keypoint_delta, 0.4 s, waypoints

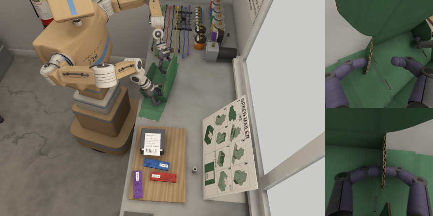R 8 1100 759, 52 84 -12, -23 0 -97, 0, tips 0 -3 127, 0 12 127. L 57 1058 941, 29 66 -69, -67 -37 -64, 43, tips 0 30 130, 0 -30 130. Base. Camera 1101, 1 84 54, 100 -2 0

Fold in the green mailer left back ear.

R498510499498501499498501499t500510494i500483492 L476517457521488497505492496i500501500 B500500500
